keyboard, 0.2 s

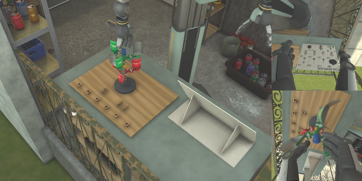R -66 923 1133, 0 100 0, 39 0 92, 36, tips 0 -28 145, 23 25 147, 0 26 147, -23 25 147. L 549 785 1035, 0 100 0, 70 0 -71, 126, tips 0 76 145, 23 -74 147, 0 -74 147, -23 -74 147. Camera 1232, 0 75 67, 100 0 0

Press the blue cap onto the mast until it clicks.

R> r29 z6 thumb 0 1 0
